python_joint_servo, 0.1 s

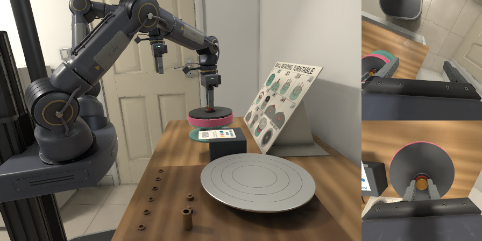R joints -25 57 1 62 -20 71 41, 563 16 130, 0 0 -100, 11 99 0, 28. L joints -16 7 -12 98 -19 78 8, 402 264 266, 0 0 -100, 0 100 0, 110. Torso joints 466. Base. Camera 282 -843 329, 17 95 -28, 98 -20 -8
right.servo_j([-0.440, 0.990, 0.026, 1.080, -0.354, 1.247, 0.713])
right.gripper.move(0.028)
left.servo_j([-0.284, 0.116, -0.218, 1.705, -0.332, 1.360, 0.143])
left.gripper.move(0.110)
torso.move(0.466)
base.move(0.000, 0.000, 0.000)

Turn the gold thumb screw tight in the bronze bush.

right.servo_j([-0.496, 0.992, -0.085, 1.079, -0.261, 1.235, 1.168])
right.gripper.move(0.000)
